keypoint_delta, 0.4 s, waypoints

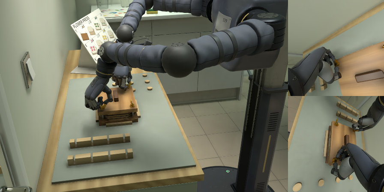R -87 556 1180, 9 95 28, -32 30 -90, 8, tips 17 30 106, 18 64 108, 7 43 74, -10 40 66, -21 39 60. L -171 556 997, 28 95 10, 90 -30 32, 9, tips 18 -29 106, 18 -64 108, 7 -43 74, -10 -40 66, -22 -39 59. Base. Camera 635, -1 46 89, 100 3 0

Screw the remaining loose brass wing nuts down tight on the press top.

R482500520554501444530498477t500500500i500499500m500500500r500500500l500500500 L500500526490501424500499464t500498500i500501500m500500500r500500500l500500500 B500500500
